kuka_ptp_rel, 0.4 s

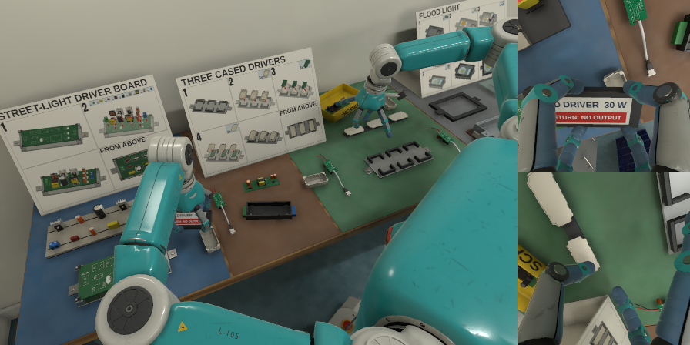R joints 83 86 -78 115 94 -76 -41, 445 -363 80, 12 -1 -99, 3 100 0, 31, tips 0 -22 124, 96 0 108, 0 22 123, -96 0 108. L joints 82 52 -62 85 -91 97 -41, 537 232 94, 0 0 -100, -2 -100 0, 62, tips 0 37 122, 38 0 123, 0 -38 123, -39 0 123. Torso joints 338. Base. Camera 96 412 713, 51 -46 -73, -71 -70 -5

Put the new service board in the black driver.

R: PTP_REL {A1 2.83, A2 -9.47, A3 1.19, A4 9.06, A5 -2.42, A6 -3.13, A7 16.72}
R: GRIP(31.3)
L: PTP_REL {A1 -0.16, A2 -0.07, A3 -0.07, A4 -0.04, A5 -0.10, A6 -0.14, A7 -0.04}
L: GRIP(47.2)
L: SET_middle({middle_x 0.0, middle_y 0.0, middle_z -0.1})
L: SET_ring({ring_x 0.2, ring_y 1.0, ring_z -0.5})
SET_torso({t1 1.4})
